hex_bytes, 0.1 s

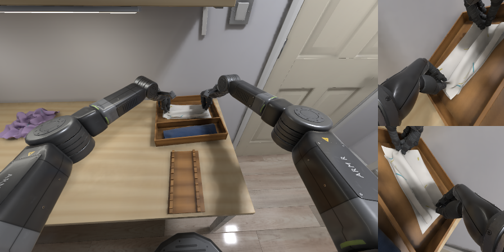R 97 463 592, 0 100 3, -56 -2 83, 0, tips 15 40 125, 21 53 126, 4 49 127, -12 47 122, -28 49 110. L -118 462 569, 0 100 3, -31 3 -95, 0, tips 14 -38 125, 23 -50 126, 3 -50 126, -12 -47 122, -28 -49 109. Base. Head -3 36. Camera 498, 1 72 69, 100 -1 0

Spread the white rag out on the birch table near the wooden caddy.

800818803800800800FFF8008008008008008008008008008008008008008008007EB7E2806800800800FFF800800800800800800800800800800800800800800800800800800800800
